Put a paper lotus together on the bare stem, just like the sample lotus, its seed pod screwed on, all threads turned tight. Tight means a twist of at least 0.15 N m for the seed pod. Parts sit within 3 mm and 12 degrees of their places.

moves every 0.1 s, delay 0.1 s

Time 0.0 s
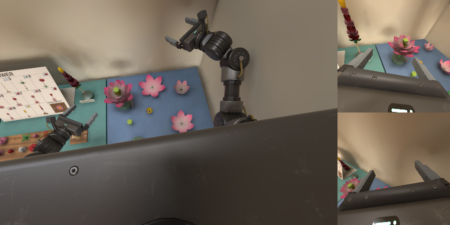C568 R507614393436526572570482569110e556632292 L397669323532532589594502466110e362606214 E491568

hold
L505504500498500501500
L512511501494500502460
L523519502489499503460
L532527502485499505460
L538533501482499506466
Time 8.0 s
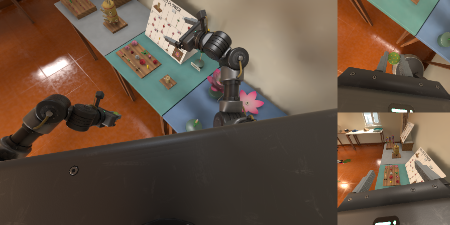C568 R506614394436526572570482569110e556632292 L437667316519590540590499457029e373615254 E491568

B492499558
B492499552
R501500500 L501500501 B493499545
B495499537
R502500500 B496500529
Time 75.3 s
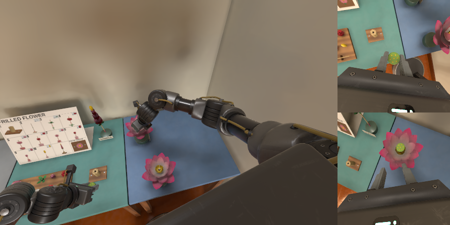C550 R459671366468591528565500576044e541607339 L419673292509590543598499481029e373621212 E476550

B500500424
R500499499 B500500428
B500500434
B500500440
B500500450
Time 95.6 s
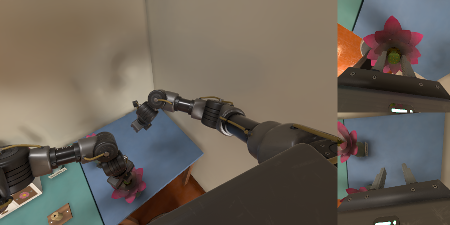C550 R459671366468591528565500576044e544608338 L450688302500600500539500592039e397596283 E476550

L500501499500438500500e500501500
L501499500500437500500e501496503
L500500500500437500500
L500499500500438500500e501499501
L499500499500438500500e501499501
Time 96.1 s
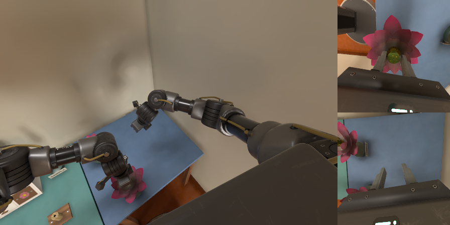C550 R459671366468591528565500576044e544608338 L450688302500600500440500580039e397595283 E476550

L500499500500442500500e501494504
L500500500499460500500
hold
hold
L500500500500500500461
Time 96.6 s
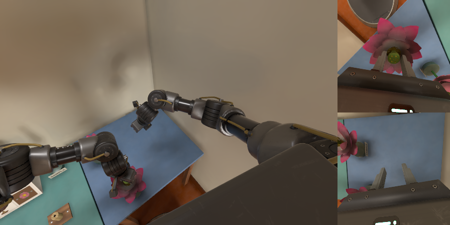C550 R459671366468591528565500576044e544608338 L450688302500600499403500526039e397595283 E476550

hold
hold
hold
L500500500500501500500
L500501499500504500500
L500503499500511500500
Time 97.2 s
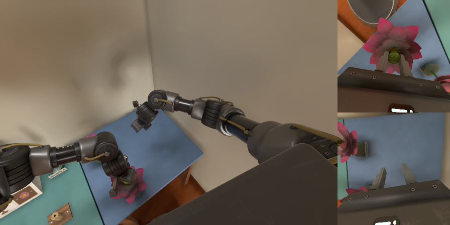C550 R459671366468591528565500576044e544608338 L450688302500600499404500526029e398595283 E476550

L500503500500529500500
L500503500500547500500e503488508
L500503500500558500500
L500503500500562500500
L500503499500563500500e505485510
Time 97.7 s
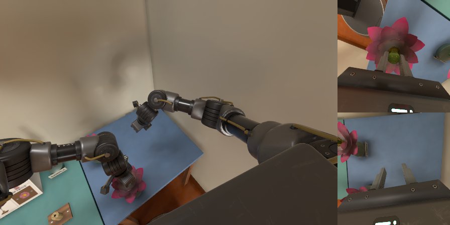C550 R459671366468591528565500576044e544608339 L450688303500600500431500572029e398591286 E476550

L500503500500564500500
L499503500500563500500
L499503500500563500500e509484510
L499503500500562500500
L499503500500562500500e507492506
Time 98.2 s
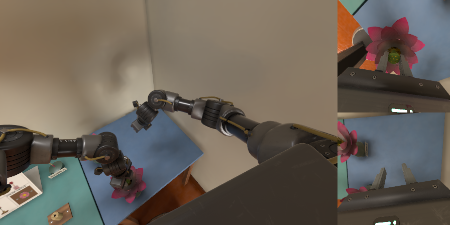C550 R459671366468591528565500576044e544608339 L450688302500600500527500596029e401583291 E476550

L499503500500562500500e503499502
L499503500500563500500e501501500
L499503500500563500500e501502500
L500503500500563500500e501501500
L500503500500562500500e500503499
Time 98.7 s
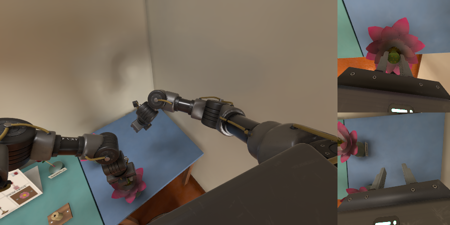C550 R459671366468591528565500576044e544608338 L450688302500600500597500526029e403580293 E476550

L500503500500562500500e501501500
L500503500500562500500e499502499
L500503500500563500500e500503499
L500503500500563500500e501501500
L500503500500562500500e500502499
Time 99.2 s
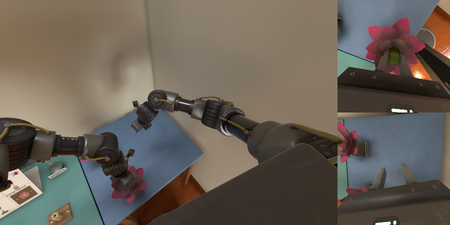C550 R459671366468591528565500576044e544608338 L450688302500600500571500430029e403580293 E476550

L500503500500563500500e501501500
L500503500500562500500e499502499
L500503500500563500500
L500503500500562500500
L500503500499562500500
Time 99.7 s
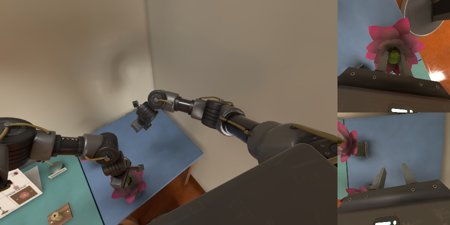C550 R459671366468591528565500576044e544608338 L450688302500600500477500403029e403580293 E476550

L500503500499558500500
L500503500500540500500
hold
hold
hold
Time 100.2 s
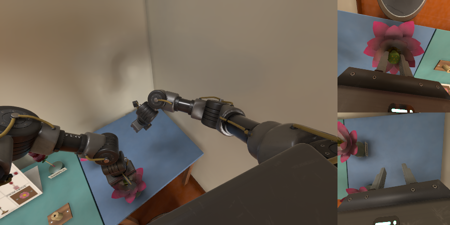C550 R459671366468591528565500576044e544608338 L450688302500600500416500445029e407574296 E476550

L500503499500500500510
hold
hold
hold
L500500500500497500500
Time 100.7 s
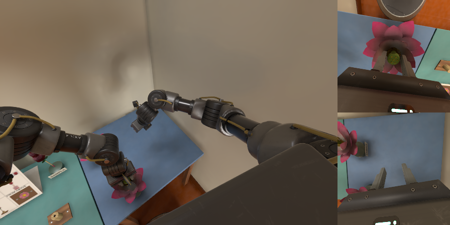C550 R459671366468591528565500576044e544608338 L450689302500600500416500446039e407574296 E476550

L500499500500479500500
L500499500500458500500
L500499500500445500500
L500499500500442500500
L500499499500442500500
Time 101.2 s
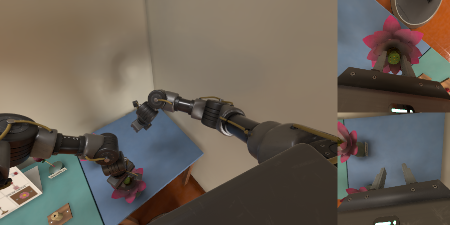C550 R459671366468591528565500576044e544608338 L450689302500600500457500410039e404578294 E476550

L500499500500442500500
L500500500500442501500
L500500500500442501500
L500500500500442500500
L500500500500441500500
